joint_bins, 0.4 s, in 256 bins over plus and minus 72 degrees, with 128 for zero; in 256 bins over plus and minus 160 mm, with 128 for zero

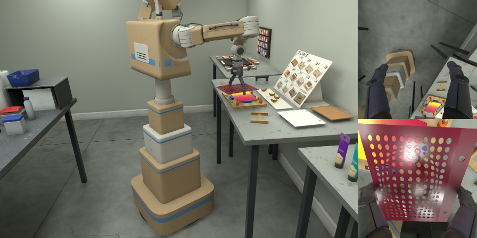R joints 101 46 -115 116 -72 -1 -96, 338 -307 927, 0 0 -100, -26 -97 0, 126, tips 0 -89 136, 0 86 137. L joints 144 42 -142 90 -79 36 -63, 392 428 1131, 0 0 -100, 99 -12 0, 126, tips 0 75 146, 0 -74 147. Torso joints 554. Base. Camera -729 -1414 1412, 46 79 -40, 85 -53 -6

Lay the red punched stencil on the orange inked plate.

127 119 129 126 129 129 107 255 128 132 128 128 123 126 128 128 128 128 128 128 128 255 128 128 128 128 128 128 128 128 128 128
